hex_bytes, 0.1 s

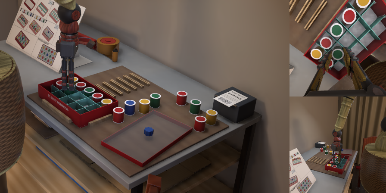R -231 832 1574, -1 100 -1, -5 -1 -100, 39. Base. Camera 913, 3 49 87, 100 -7 0

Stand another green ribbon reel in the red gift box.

7FF8028258018097E3966800800800
